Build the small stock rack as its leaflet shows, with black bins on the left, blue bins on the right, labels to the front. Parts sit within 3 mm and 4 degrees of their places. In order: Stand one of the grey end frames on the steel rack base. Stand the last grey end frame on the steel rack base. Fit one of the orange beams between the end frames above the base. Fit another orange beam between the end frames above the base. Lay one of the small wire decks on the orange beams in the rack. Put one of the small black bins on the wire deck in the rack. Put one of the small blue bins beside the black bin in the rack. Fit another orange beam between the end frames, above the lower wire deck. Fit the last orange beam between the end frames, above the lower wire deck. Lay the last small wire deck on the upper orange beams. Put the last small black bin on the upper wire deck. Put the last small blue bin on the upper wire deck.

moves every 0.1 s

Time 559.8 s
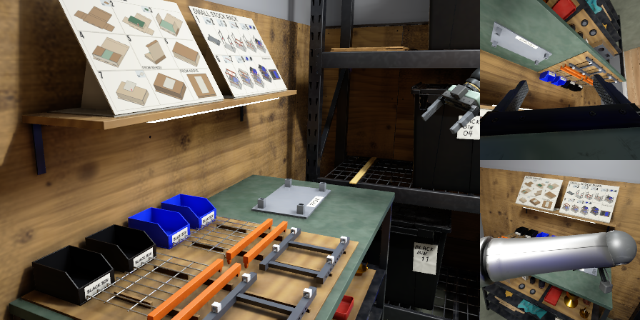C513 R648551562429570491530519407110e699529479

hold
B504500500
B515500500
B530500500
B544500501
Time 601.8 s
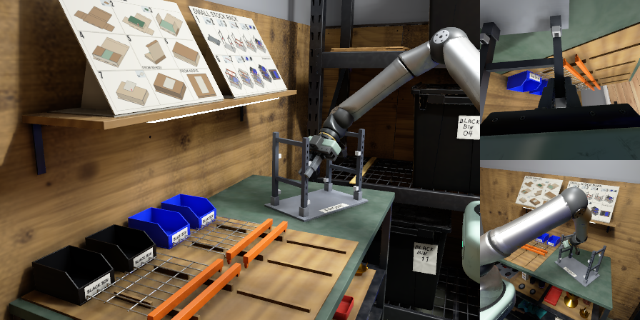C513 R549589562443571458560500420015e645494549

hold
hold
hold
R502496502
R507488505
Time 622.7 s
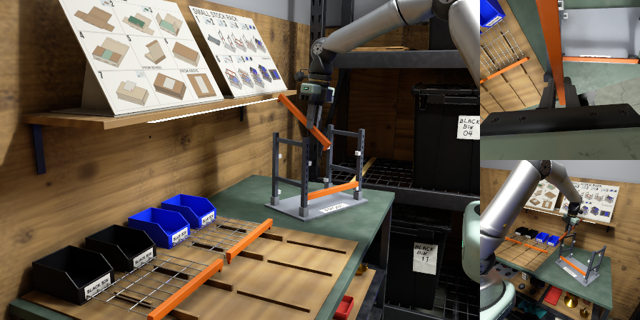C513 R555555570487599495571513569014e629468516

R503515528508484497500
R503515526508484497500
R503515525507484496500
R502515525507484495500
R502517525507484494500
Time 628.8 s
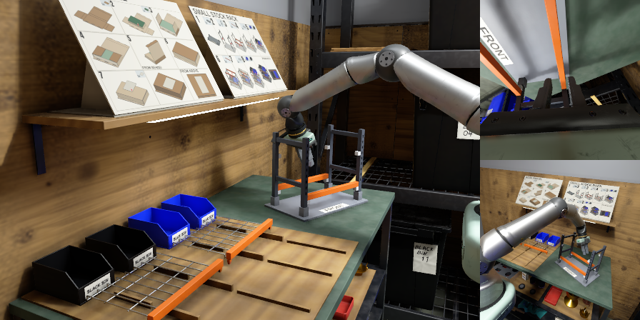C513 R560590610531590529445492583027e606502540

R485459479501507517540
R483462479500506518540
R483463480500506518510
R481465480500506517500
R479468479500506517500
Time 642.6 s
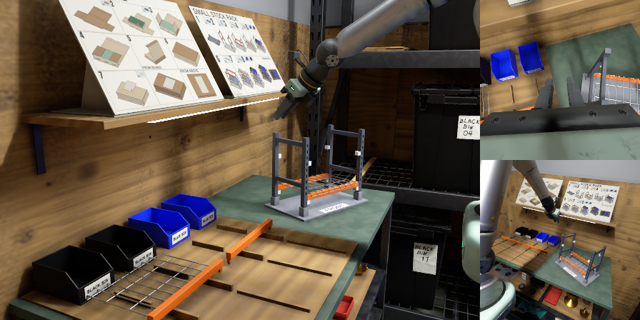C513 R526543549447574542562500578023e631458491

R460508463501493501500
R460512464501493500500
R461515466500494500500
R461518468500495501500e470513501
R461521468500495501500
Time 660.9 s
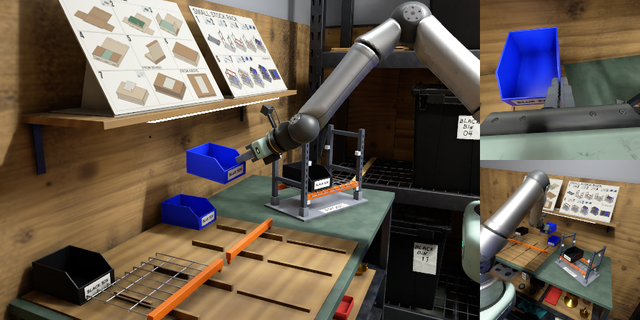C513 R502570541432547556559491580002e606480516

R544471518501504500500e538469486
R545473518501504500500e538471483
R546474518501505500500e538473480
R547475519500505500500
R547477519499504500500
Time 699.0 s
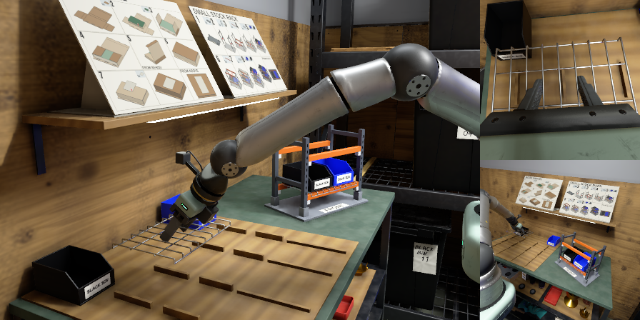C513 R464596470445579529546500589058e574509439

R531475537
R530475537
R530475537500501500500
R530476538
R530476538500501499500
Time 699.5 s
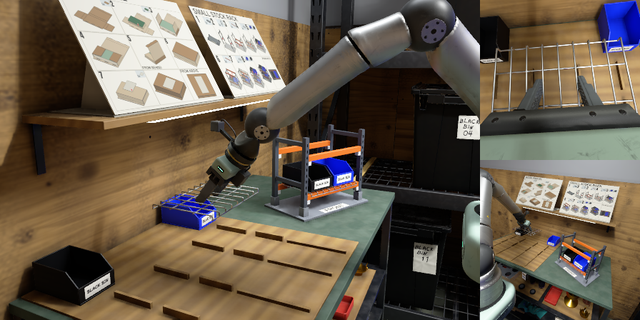C513 R481582491445578529547500588058e584487450

R530476538500502499500
R530477538
R530477539500502500500
R530477540500502500500
R529478539500502500500
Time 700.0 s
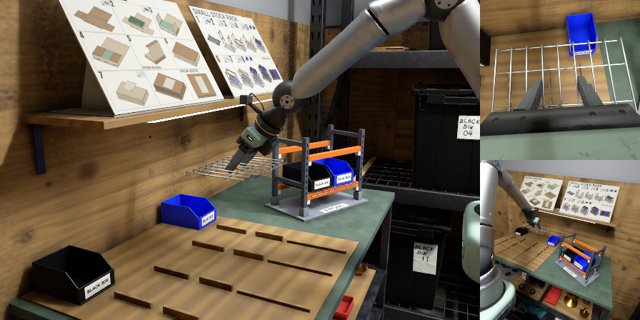C513 R498569512446579531550500587058e597473464

R529479539500503500500
R530480540500504500500
R530480540500504500500
R530481541500504499500
R530482542500504499500
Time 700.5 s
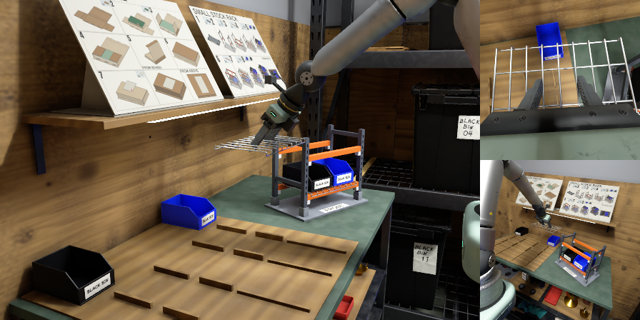C513 R515558535449579534556500583058e610464476

R531484542500505500500
R531485542500506500500
R531486542500506500500
R532488542500506500500
R533490543500506500500
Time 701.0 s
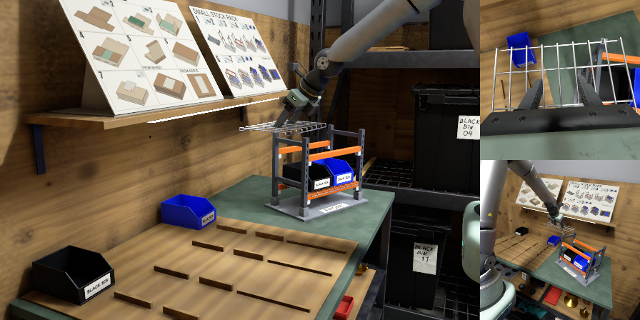C513 R533551558453579540564500576058e621460484

R533492543501507500500
R533495543501507500500
R534498542500507500500
R534501543500507500500
R534503542500507500500
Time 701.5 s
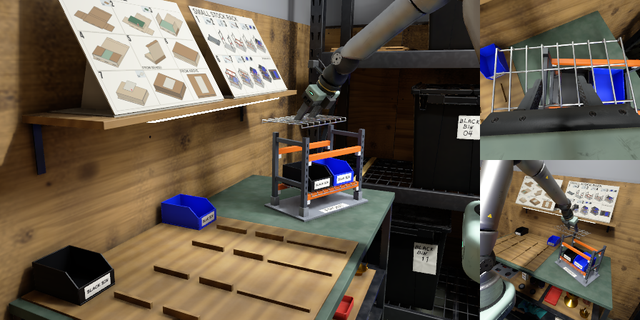C513 R552549582459579546574500567058e626460492

R535506541500507500500
R534511538500507500500
R526519529501505500500
R516525518501503500500
R508529508
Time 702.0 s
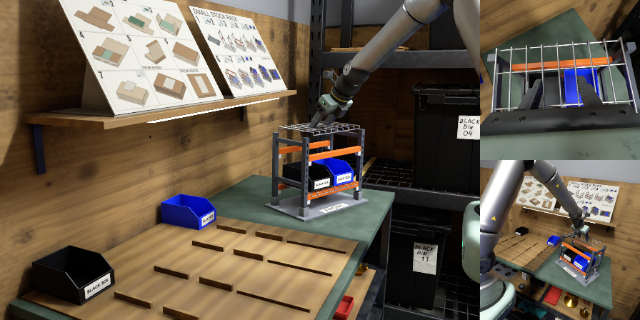C513 R566559598463579550580499560058e627463503

R503529502
R500526500
R500521499
R500512499
hold
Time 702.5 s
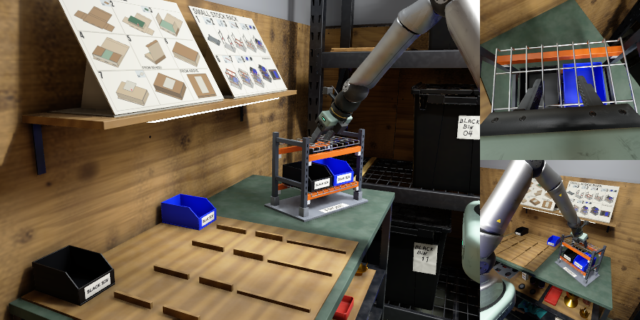C513 R566570598463579550580499560058e626466510

hold
hold
R499502502497500499500
R498505503495500497500
R498507502
R500507500
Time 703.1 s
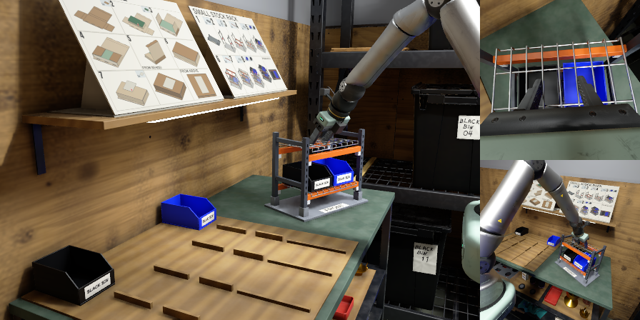C513 R565572599466582546580500560058e623468511

R502505497
R503502496
R502500498
R501501500501500500500
R500503500502500501500
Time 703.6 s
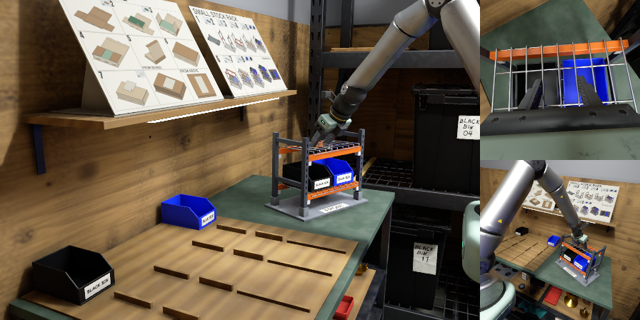C513 R566574598465581547580500560058e623468512

R499503499502500502500
R500503501502500502500
R499503502502500502500
hold
hold
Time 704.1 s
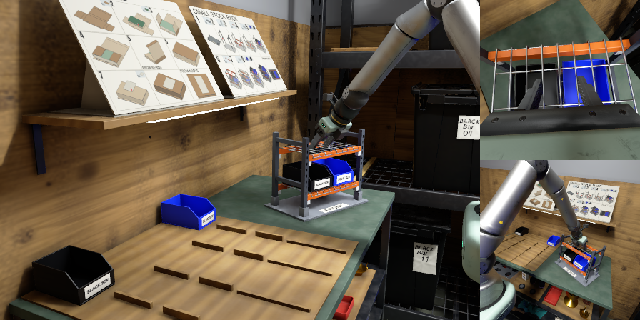C513 R566575598463578550580500560058e625468514

hold
R500501500500500500514
R500501500500500500510
hold
hold
R500499499
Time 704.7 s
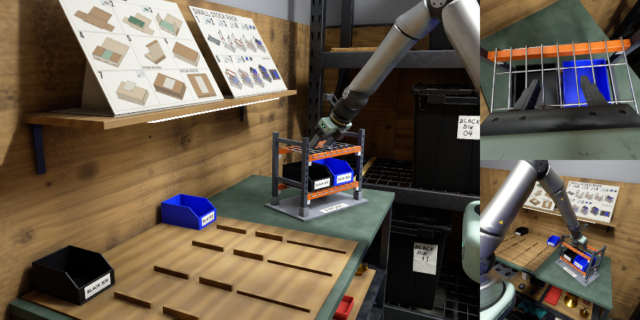C513 R566576598463579550580500560068e625468514

R502492497
R504483494
R501476488499502502500
R495472482497504505500
R485472475495507509500
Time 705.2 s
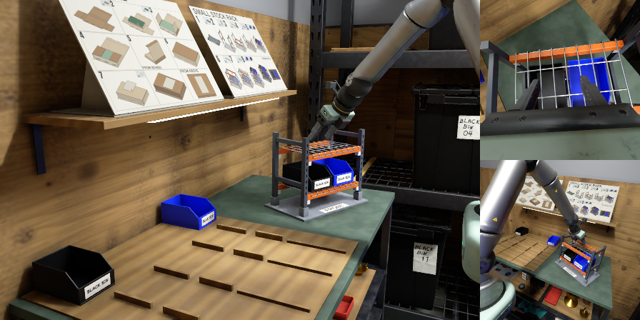C513 R565564592461578549583506556068e628463505

R478475471494510511462
R472477468493510512500
R470478467492510513500
R471479468492511513500
R469481466492510512500
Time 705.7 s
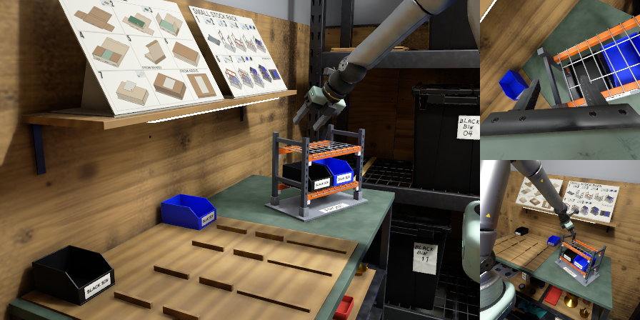C513 R549551574452574547587533536054e628459490

R467484465491509512500
R465485465491510512500
R464487464491510512500
R463490461492509512500
R463492463492508511500
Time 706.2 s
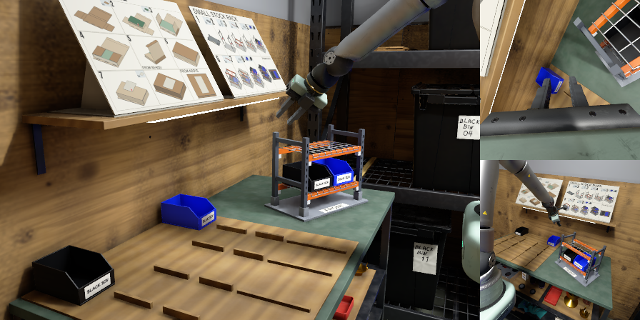C513 R530544553444570545581557513030e623459478

R462494462491508511500
R462498462491508510500
R462500462491507510500
R462503462491507510500
R463505463492507510500
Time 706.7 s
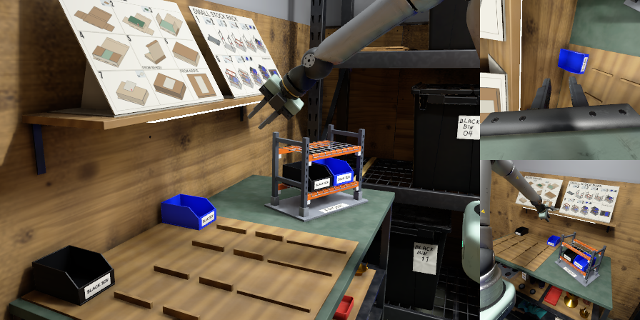C513 R508544533437566542569572490030e613463465

R463508462491507510500
R463510463490507510500
R464512464490507510500
R465514464490507510500
R465516464489507511500
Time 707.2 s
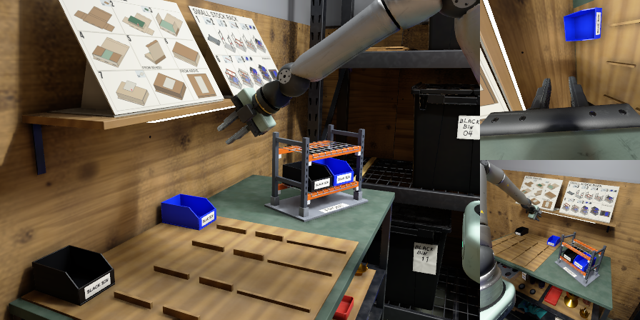C513 R488551512431561539550580466030e601472453

R467518466488507511500
R469519468487507511500
R470519470487507511500
R472519472487507511500
R474519473487506510500
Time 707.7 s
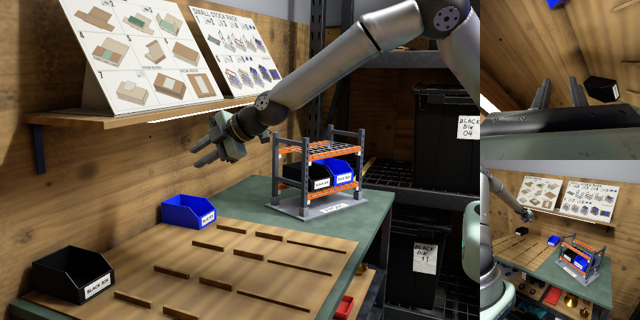C513 R471562495424554535527576441030e590482449

R475519475487506510500
R476520476487506510500
R477520477486506510500
R478520478486505510500
R479521479486505510500
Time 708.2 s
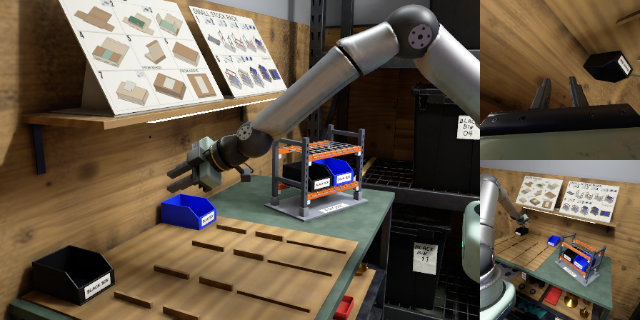C513 R458573482418548531506561421030e580491456

R479522479486505510500
R479522480486505510500
R480522481485504509500
R481522481485504509500
R481523482485504509500
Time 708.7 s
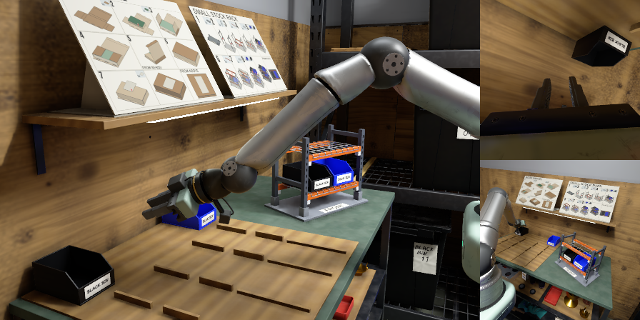C513 R446586471412540527488536407030e570505461

R481524482485503509500
R481524483485503509500
R482524483485503509500
R483524484485503508500
R487519488488502506500
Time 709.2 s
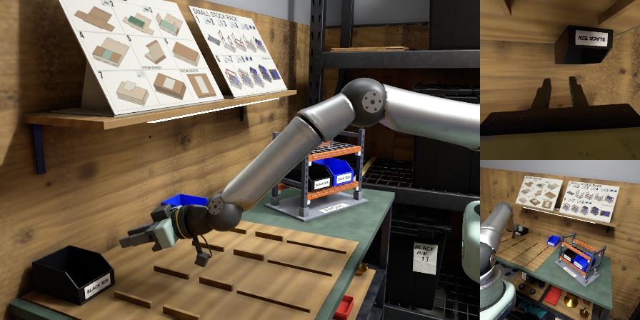C513 R436599463408533522479505402030e563525464

R491513491492501504500
R495506495
R499502499499500501500
hold
hold
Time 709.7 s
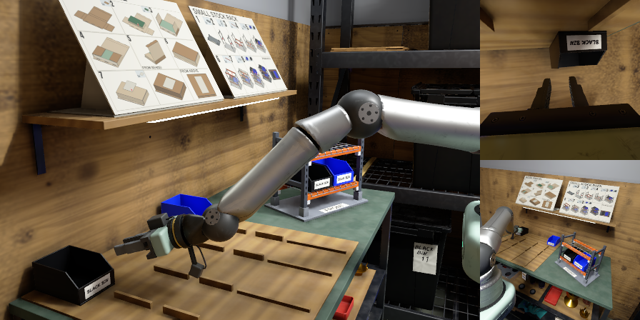C513 R435601461407531521478499403030e561531465

R496505500
R491511502
R486516503
R484517503
R484515503
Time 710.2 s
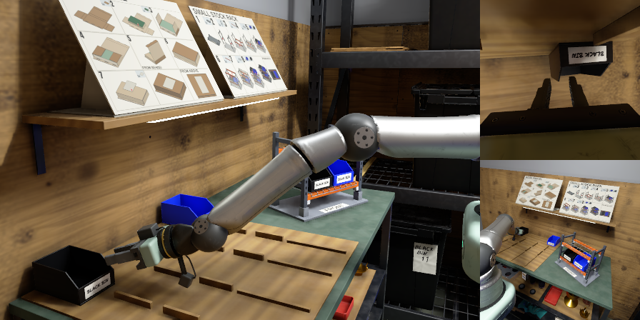C513 R428608462407532521478499403030e560542464

R486511503
R488507503
R491505502
R495502501
hold
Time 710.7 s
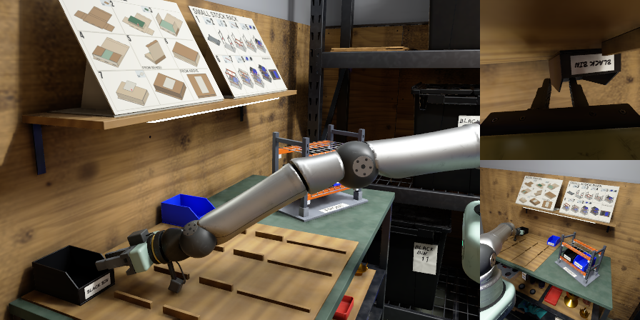C513 R423611464407531521478499402030e560557463

R500500499
R500500499500500500470
R500500500
hold
hold
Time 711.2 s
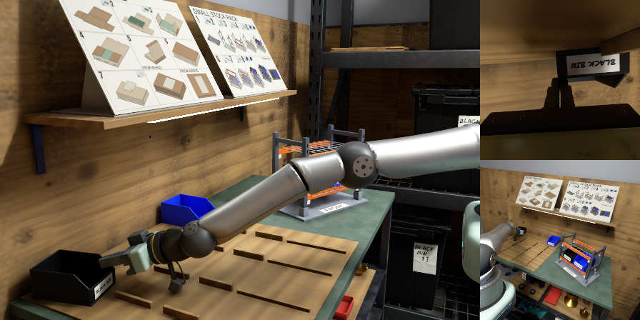C513 R423611463407532521478499402003e560557463

R500500501
R502500506500498501500
R504500513501497501500
R506500517500496500500
R506500518500496500500
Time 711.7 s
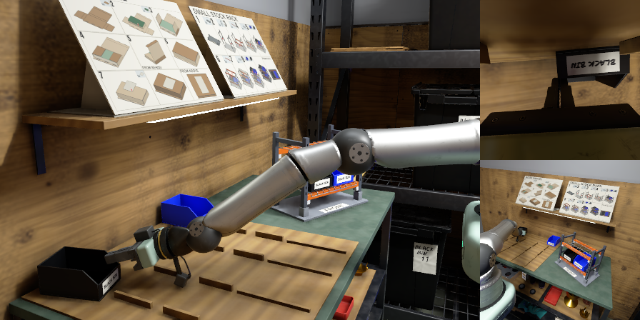C513 R425611469406531516483500401002e559551467

R507500519500496500500e499483516
R508500520500497500500e499485518
R509500522e501487525
R510500523e502488527
R511500524e503489529
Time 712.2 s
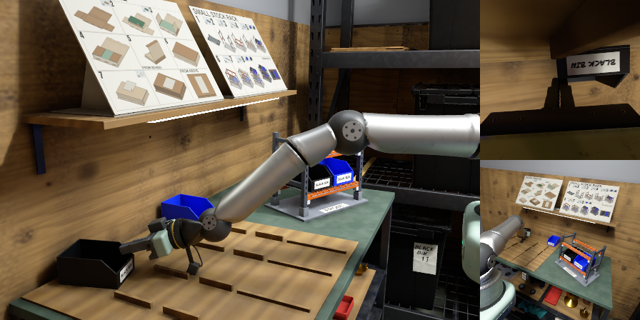C513 R430611481406531513486500401002e560542479

R511500523e504491529
R510500524e505492526
R509500523e506495527
R509500522e506497527
R508500518
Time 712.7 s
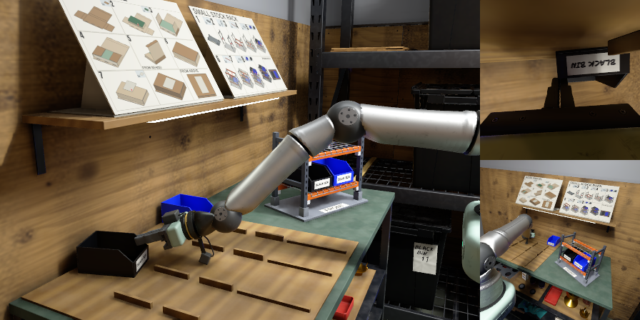C513 R436611493406531513486500401002e563539494

R504500510
hold
hold
R500500500500500500515
R500500500500500500510
hold
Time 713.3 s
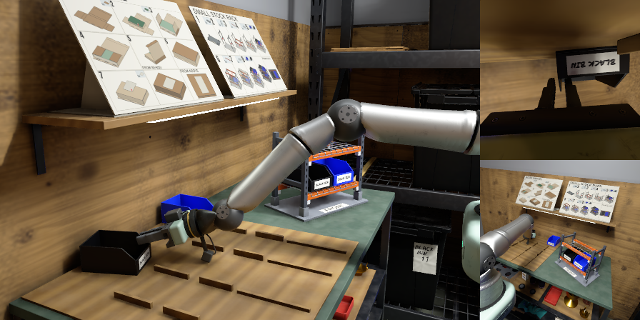C513 R437611495406531513486500401014e563538497

hold
R501499500
R504496500
R507494499
R509492498
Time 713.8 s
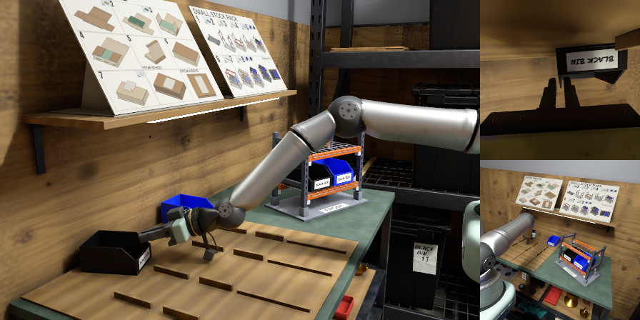C513 R438610495406531513486500401012e564535498

R510491498
R510490499503498499500
R509490499508496498500
R505493499512494496500
R502496499515492495510
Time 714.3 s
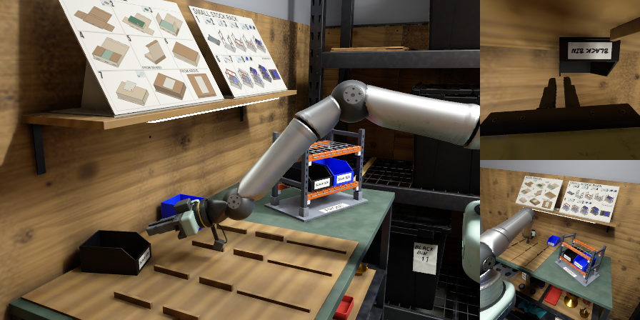C513 R443605494406533511492511401012e566526498

R500496499515492495500
R500497500515492495500
R500497500516492496500
R500498500516491496500
R500497500516491495500
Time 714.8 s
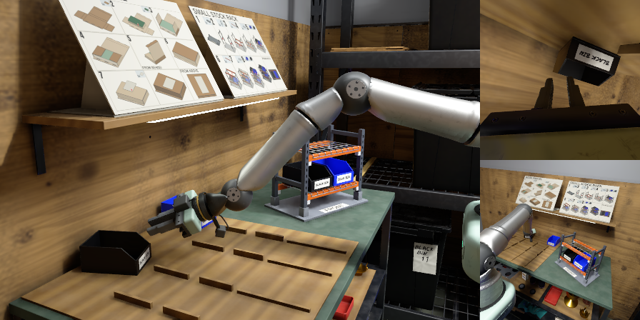C513 R443603493408538507510540409022e566522494

R500497501516492496500
R500498499515491496500
R500499499515491495500e500494490
R500497500516491496500
R500497498516491496500
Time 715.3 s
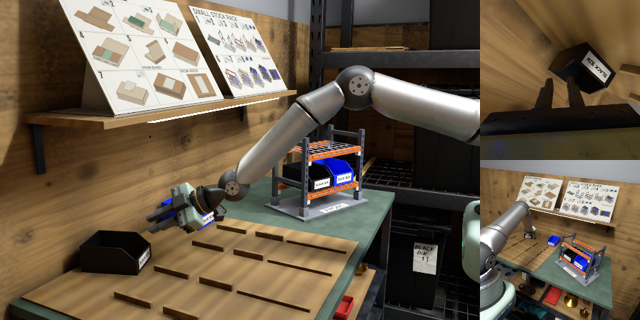C513 R443602493410544504529564429022e566518490

R500499501515491496500
R500499500515491496500
R500498500515491496500
R500498499515490496500
R500499501515490496500
